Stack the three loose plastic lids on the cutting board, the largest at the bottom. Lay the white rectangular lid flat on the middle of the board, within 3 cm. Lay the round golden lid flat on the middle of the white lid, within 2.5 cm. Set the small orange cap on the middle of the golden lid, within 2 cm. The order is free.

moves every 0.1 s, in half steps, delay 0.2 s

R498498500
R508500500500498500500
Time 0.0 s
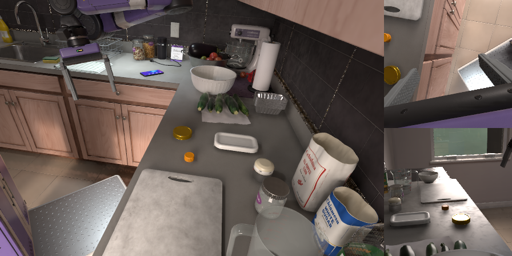C532 R426575416525594476407518469110e486500464

R525502502498494499500
R550506504495486497500
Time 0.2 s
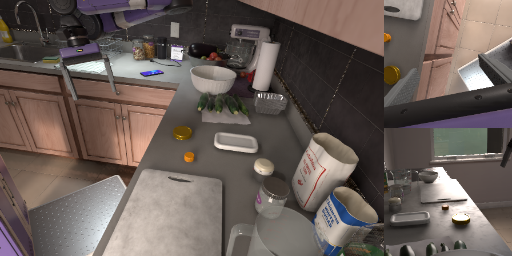C532 R426575416526594477407518469110e486500465

R578510507493480498500
R599514510491476496500
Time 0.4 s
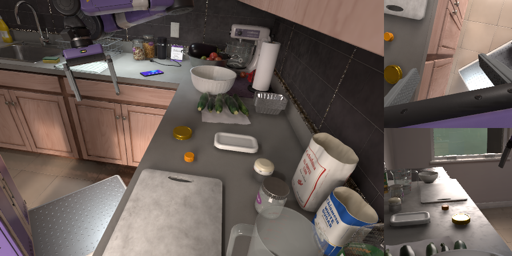C532 R432576416528593476408518464110e488501469

R608514512491474496500
R608516512491472496500
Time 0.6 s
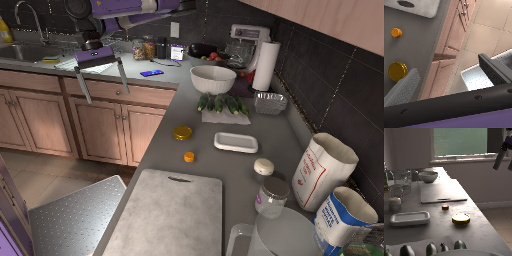C532 R443578417531592476412517455110e492504480

R610516511490472494500
R610514511490472494500
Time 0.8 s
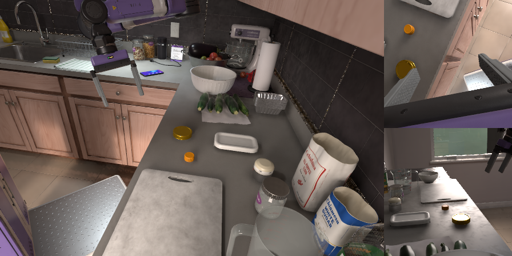C532 R455580418534591476418516446110e495507490

R610514511490472494500
R612514509490472494500
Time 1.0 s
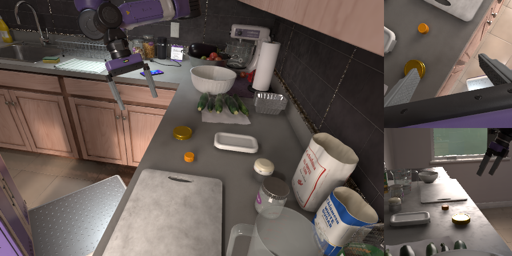C532 R467582419538590477424516437110e496509499

R610516509490472494500
R610516511490474494500
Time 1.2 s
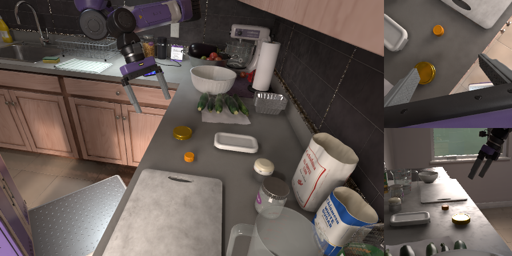C532 R479583420542588478432514428110e496512506

R610514511490474494500
R610516509490472494500
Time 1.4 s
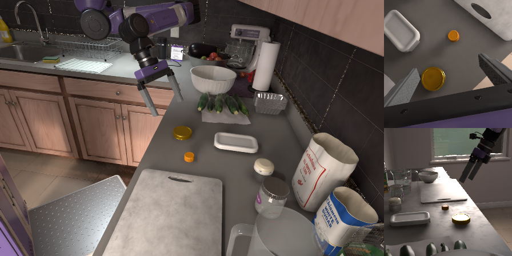C532 R492586421545587480440513421110e496515511

R608520510490472494500
R608524510490472494500
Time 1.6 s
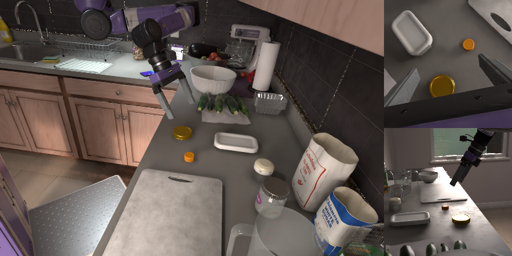C532 R504588422549585482449511415110e496518515

R608526510490472494500
R603532509490474494500
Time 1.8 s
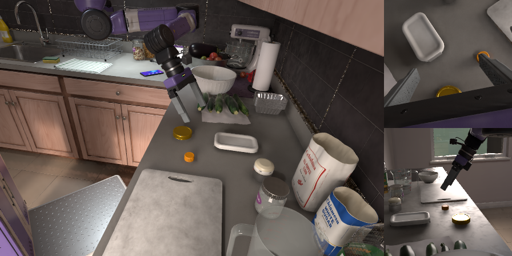C532 R516591423552584484458509410110e496522517

R601538509490474494500
R591540508490474494500
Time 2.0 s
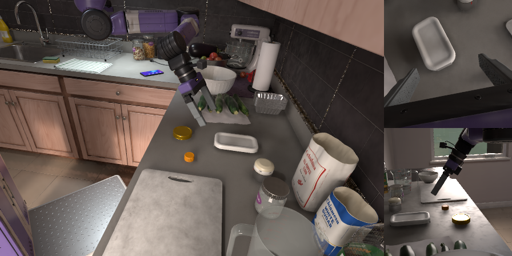C532 R528594424554583487468506406110e497526517

R574542506491476496500
R552536503493484496500e502528485
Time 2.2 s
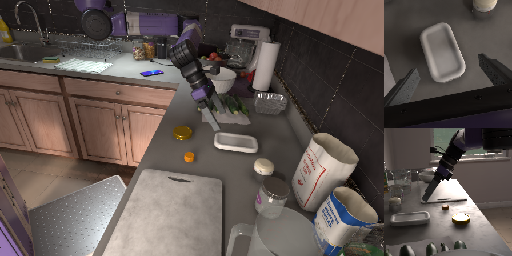C532 R538599426557582490478503403110e497531517

R533524502495490497500e501516489
R516510498
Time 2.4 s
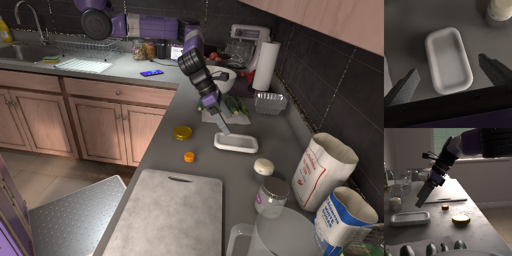C532 R545604426558581492485501401110e497534515

R503502497500498498500
R498498499
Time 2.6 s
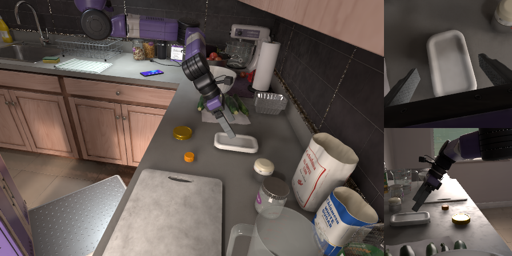C532 R547605426559581492486500401110e497535515

hold
hold
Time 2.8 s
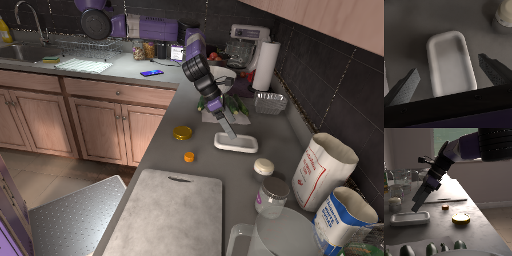C532 R547606426559580492487500401110e497535514

hold
hold
R498494499
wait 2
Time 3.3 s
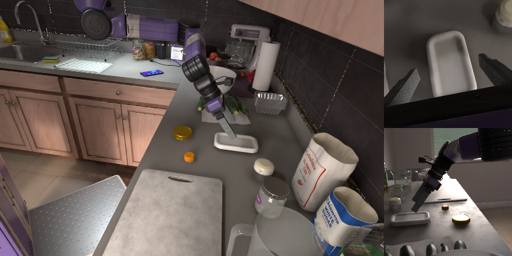C532 R547606426559580492487500401110e497535514

hold
R502508501
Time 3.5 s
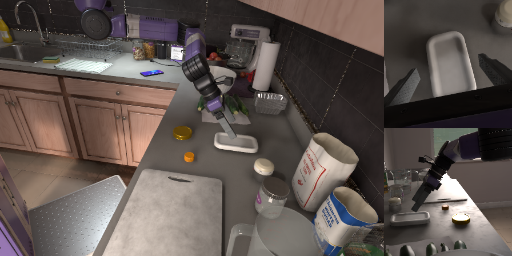C532 R547605426559580492487500401110e497535514

R509522502
R515538500
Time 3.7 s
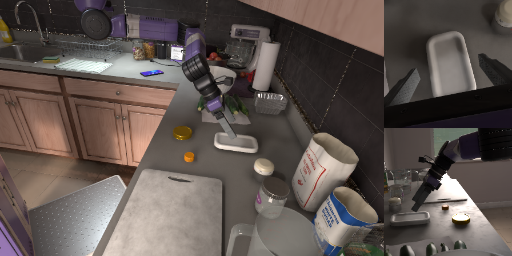C532 R547606426559580492487500401110e497535514

R518550499
R518548499
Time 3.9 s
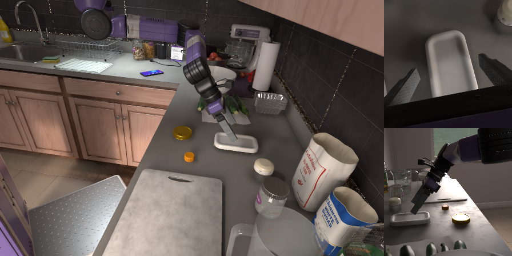C532 R549610426559580492487500401110e497538514

R515538500
R510524499
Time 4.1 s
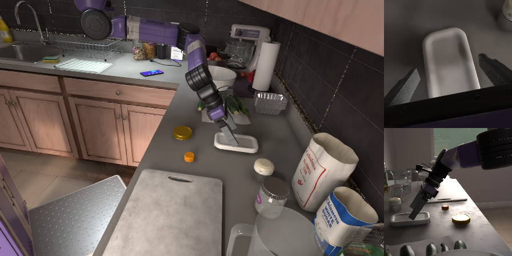C532 R551616426559580493487500401110e497542513

R506514499
hold
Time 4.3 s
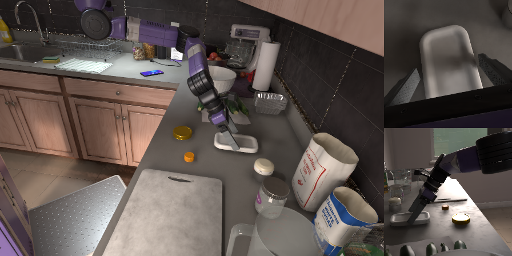C532 R553619426559580493487500401110e497544512

R498498500
R498496500500500500478
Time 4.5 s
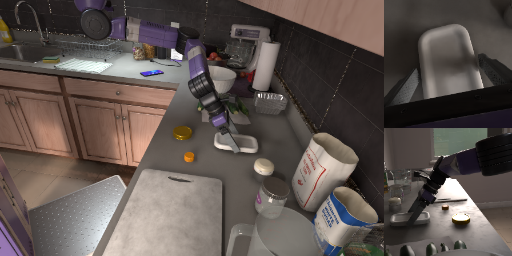C532 R553620425559580492487500401110e497544512

hold
hold
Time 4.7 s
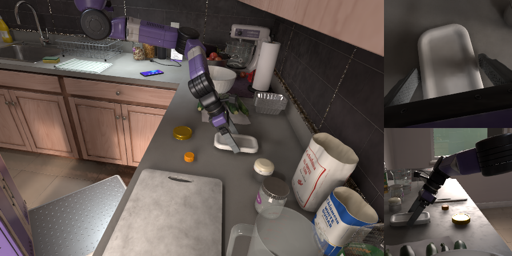C532 R553620426559580492487500401110e497544512

hold
hold
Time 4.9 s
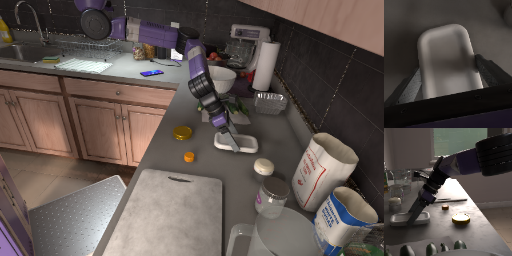C532 R553620425559580492487500401097e497544512

R498488500
R498476500
R495456497
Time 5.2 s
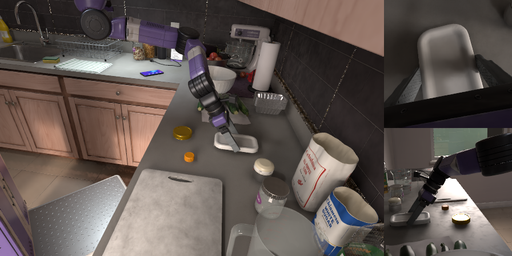C532 R553620425559580492487500401097e497544512

R494444491e504464499
R494450491e504464493
